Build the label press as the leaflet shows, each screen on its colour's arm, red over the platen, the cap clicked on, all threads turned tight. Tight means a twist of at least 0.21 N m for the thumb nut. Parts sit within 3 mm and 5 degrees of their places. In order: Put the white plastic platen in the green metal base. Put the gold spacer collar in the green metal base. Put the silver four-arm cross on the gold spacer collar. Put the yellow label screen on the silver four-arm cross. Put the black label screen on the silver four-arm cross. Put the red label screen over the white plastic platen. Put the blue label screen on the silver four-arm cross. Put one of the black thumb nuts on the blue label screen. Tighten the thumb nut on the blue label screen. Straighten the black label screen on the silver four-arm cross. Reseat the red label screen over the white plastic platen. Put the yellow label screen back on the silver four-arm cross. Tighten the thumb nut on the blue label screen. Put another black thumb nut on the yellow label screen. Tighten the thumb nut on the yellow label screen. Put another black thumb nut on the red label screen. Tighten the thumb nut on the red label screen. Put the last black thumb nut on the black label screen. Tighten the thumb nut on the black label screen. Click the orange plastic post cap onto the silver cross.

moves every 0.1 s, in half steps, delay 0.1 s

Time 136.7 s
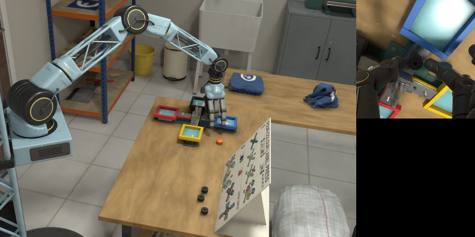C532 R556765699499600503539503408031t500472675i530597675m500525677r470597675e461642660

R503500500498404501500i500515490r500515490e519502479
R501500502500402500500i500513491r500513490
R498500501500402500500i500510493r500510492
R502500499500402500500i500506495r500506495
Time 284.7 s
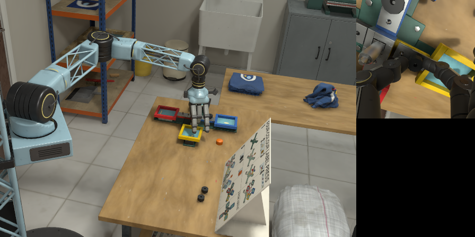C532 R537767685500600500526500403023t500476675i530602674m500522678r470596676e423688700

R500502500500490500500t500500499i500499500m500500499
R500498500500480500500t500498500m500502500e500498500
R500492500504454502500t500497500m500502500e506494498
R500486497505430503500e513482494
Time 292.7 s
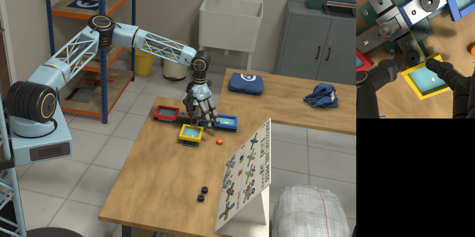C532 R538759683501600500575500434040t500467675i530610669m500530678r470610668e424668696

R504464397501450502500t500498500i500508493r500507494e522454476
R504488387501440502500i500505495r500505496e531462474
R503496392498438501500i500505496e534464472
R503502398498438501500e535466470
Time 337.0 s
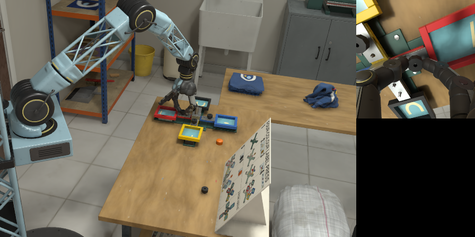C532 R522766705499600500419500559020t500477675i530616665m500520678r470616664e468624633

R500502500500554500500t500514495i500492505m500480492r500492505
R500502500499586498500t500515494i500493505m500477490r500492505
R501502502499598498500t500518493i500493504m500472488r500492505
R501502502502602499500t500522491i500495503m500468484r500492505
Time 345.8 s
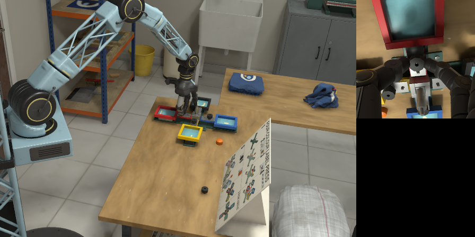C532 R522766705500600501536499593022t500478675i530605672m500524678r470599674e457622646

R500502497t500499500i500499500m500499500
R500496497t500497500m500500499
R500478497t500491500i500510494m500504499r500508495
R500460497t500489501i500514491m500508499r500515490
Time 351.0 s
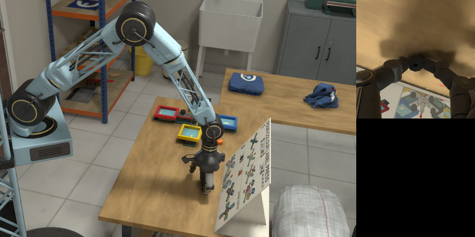C532 R545775573501600496482504598019t500478675i530609668m500520677r470609668e473614574

R498416528500496500500t500517494i500492505m500473488r500492504
R500412555500494500500t500516494i500492504r500492504
R499420582500492503500i500494503m500474489r500493503
R501438607500490503500i500496502m500475489
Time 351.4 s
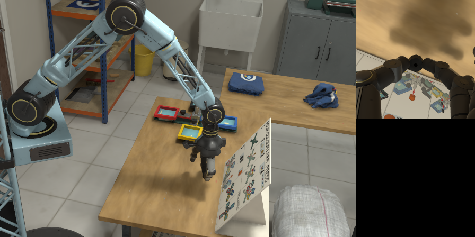C532 R544759579502600497480504598020t500477675i530600674m500520677r470599674e465606576

R500454618500488500500t500515494i500497501
R498468622500486500500t500515495r500499501
R498478625500486500500m500476490
R499484626500486500500
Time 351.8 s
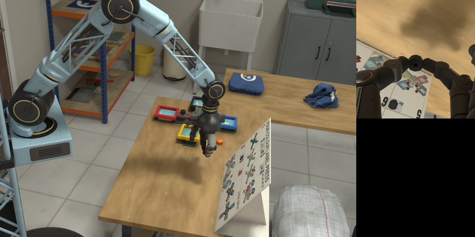C532 R544749602501600496471504596020t500477675i530595676m500520677r470595676e460601586

R498486625500486500500
R496488626501484502500
R498490628501484502500e505514559
R499492626500484500500t500514495m500478491
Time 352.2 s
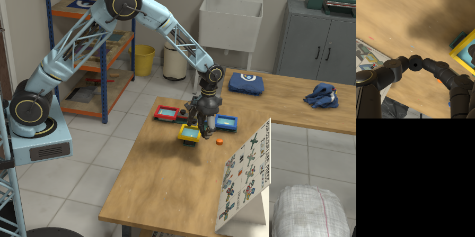C532 R543745629501600496461504592020t500477675i530594676m500520677r470595676e460603597

R498492628502484499500
R496494626502484499500
R500494623500484500500
R498496628500484500500
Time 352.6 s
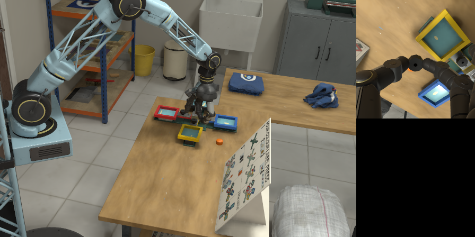C532 R543744655502600497451504587020t500477675i530594676m500520677r470595676e462607610

R498498628502486499500
R499500626502486499500
R499502626502486499500
R498508628500486500500
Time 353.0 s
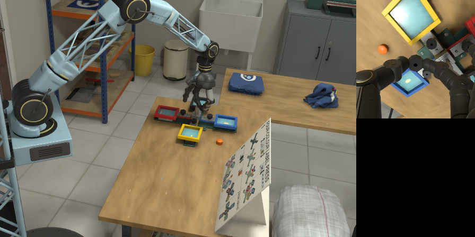C532 R543743682502600497442504581020t500477675i530594676m500520677r470595676e464614622

R497516623500488500500
R496528613502490499500
R499542598502492499500
R498552569502494499500
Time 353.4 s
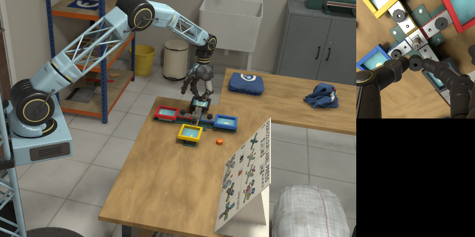C532 R542747708502600497435504576020t500477675i530594676m500520677r470595676e468626637

R499558543502496499500
R500552518
R501540504
R502522499
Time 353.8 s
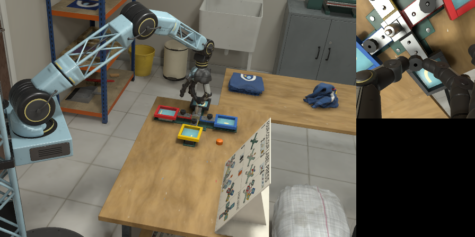C532 R542758719502600497433504574020t500477675i530594676m500520677r470595676e470637645

hold
hold
hold
R502504499
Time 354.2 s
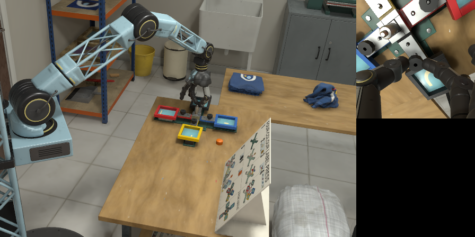C532 R542761719503600497433504574020t500477675i530594676m500520677r470595676e471638645

R502508499
R502512499
R500512500500498500500
R499510498500496500500
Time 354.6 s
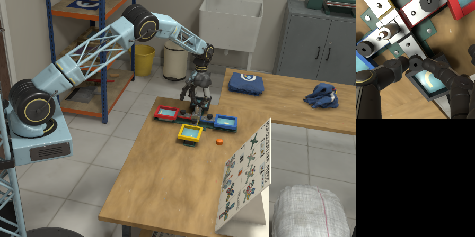C532 R542762718503600497433504574020t500477675i530594676m500520677r470595676e471639645

R500508500500486500500
R502504499500456500500
R502504499500424500500
R502502499500408500500
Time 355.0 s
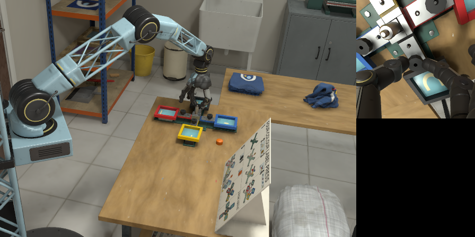C532 R542764718503600497423504563020t500477675i530594676m500520677r470595676e473640644

R502502499500406500500
R502502499500422500500
R500500500501458502500
R500500500
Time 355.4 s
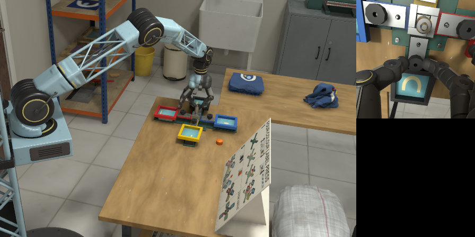C532 R543764718504600500400504504020t500477675i530594676m500520677r470595676e477641638

R500500500500500500500
hold
R500502500
R500506500
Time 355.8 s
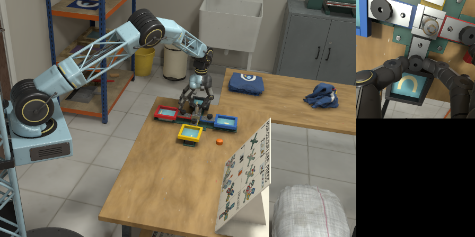C532 R543764718504600500400504499020t500477675i530594676m500520677r470595676e478641637

R500508500
R500506500
R500506500500518500500
R500506500500552500500
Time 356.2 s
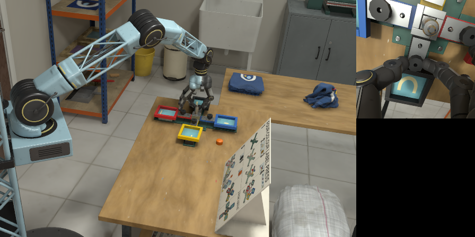C532 R543765718504600500400504499020t500477675i530594676m500520677r470595676e478642638

R498504501500582500500
R497502500499596498500
R497502500499598498500
R498502501500598500500
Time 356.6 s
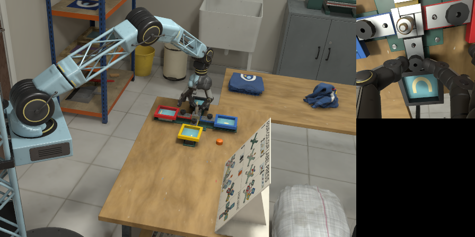C532 R542765718503600498412503547020t500477675i530594676m500520677r470595676e474641642

R498502501500598500500
R498502501500600500500
R498502501499600498500
R498502501499598498500
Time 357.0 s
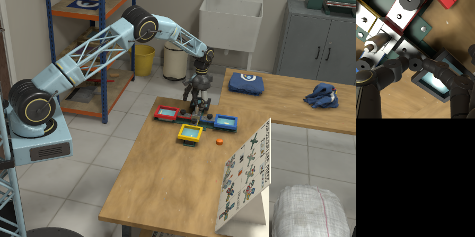C532 R542765719501600497464503593020t500477675i530594676m500520677r470595676e470641649

R497502503500598500500
R497502503500598500500
R498502501500598500500
R498502501500598500500e478504529
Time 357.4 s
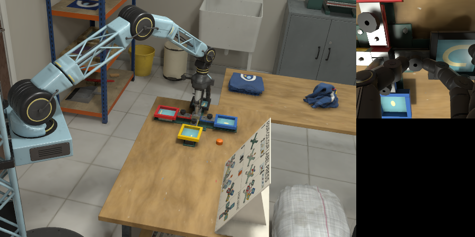C532 R542765719499600497534503594020t500477675i530594676m500520677r470595676e466641654

R498502501500598500500
R497502503500598500500
R498500501500598500500
R497500503500598500500
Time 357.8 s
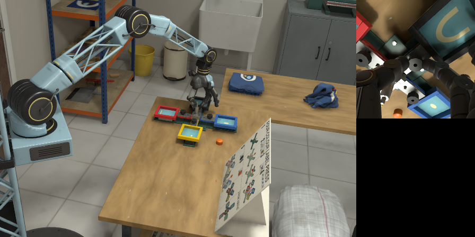C532 R542766719497600498587503549020t500477675i530594676m500520677r470595676e462642659

R497502503500598500500
R497500503500598500500
R498500501500584500500
R497500503500546500500t500513495
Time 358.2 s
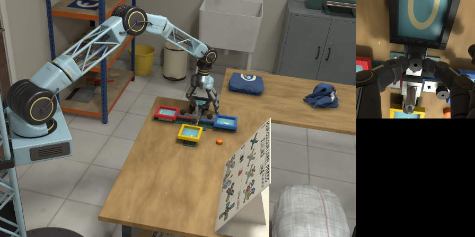C532 R543766719497600501598503480020t500477675i530594676m500521677r470595676e459643663

hold
hold
R497500500t500511496m500482493
R496500498501494502500t500504499m500492498
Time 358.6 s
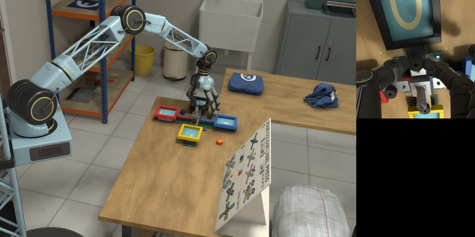C532 R543766719497600501592503460020t500477675i530594676m500521677r470595676e457643665

R496500498501490502500t500499500m500499500
R497502500500486500500m500499500
R497502500500476500500t500499500m500500499
R497500500500462500500t500499500
